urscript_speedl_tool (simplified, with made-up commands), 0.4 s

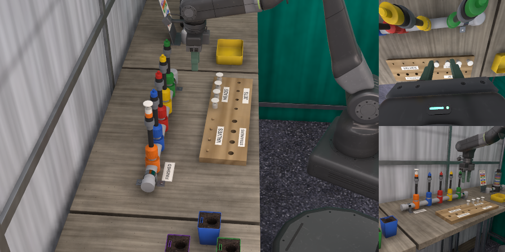R 7 892 1446, 0 100 0, 10 0 100, 40. Base. Camera 1063, -1 62 78, 100 1 0

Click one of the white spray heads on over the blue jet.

speedl(in_tool([-0.113, -0.054, 0.171, 0.00, 0.00, 0.00]), a=5)
rq_move(161)
set_base([0.000, 0.000, 0.000])
